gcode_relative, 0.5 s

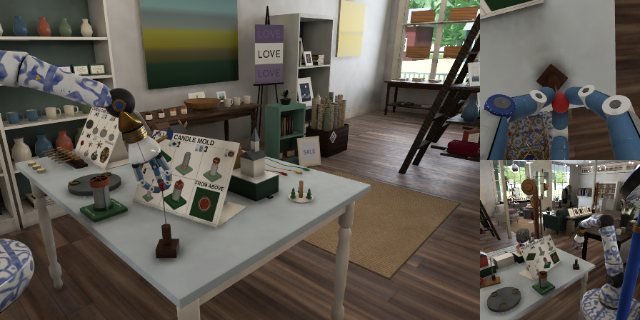R 523 -221 218, 30 -15 -94, -57 -82 -5, 13, tips 0 -14 146, 13 7 146, -12 7 146. Base. Camera 25 -1015 586, 68 66 -31, 69 -72 -1

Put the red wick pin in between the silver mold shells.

G91 G1 X-0.1 Y-0.2 Z27.8 A0.0 B0.0 C0.0 S0.4
